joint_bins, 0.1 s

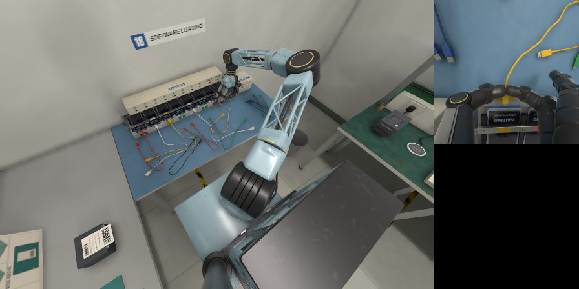R joints 69 72 66 81 -61 78 -86, 673 -416 855, -13 10 -99, 4 99 9, 0, tips 0 -12 158, 30 95 176, 0 7 161, -30 96 176. Torso joints 494. Base. Camera -3 163 1631, 44 -31 -85, -57 -82 0

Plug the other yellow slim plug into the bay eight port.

127 129 128 126 128 129 126 0 128 128 128 128 128 128 128 128 128 128 128 128 128 128 128 128
